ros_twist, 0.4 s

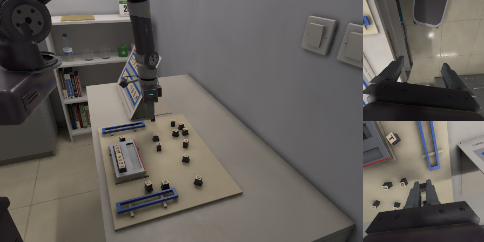R 294 -454 905, 0 0 -100, 98 18 0, 17. L 350 -16 1031, 0 0 -100, 0 100 0, 94. Base. Camera -559 -495 1381, 86 -8 -51, -9 -100 2

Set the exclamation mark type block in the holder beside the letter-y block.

right_twist: {linear: {x: -0.163, y: 0.164, z: 0.003}, angular: {x: 0.00, y: 0.00, z: -0.42}}
right_gripper: {position: 0.012}
left_twist: {linear: {x: 0.000, y: 0.000, z: 0.000}, angular: {x: 0.00, y: 0.00, z: 0.00}}
left_gripper: {position: 0.094}
cmd_vel: {linear: {x: 0.000, y: 0.000}, angular: {z: 0.000}}
